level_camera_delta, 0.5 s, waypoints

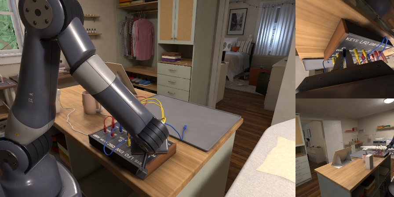R -1 397 540, -3 73 69, -100 -1 -4, 10. Base. Camera 470, 0 34 94, 100 1 0

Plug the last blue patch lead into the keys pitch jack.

R500511499499500500490 B500500500
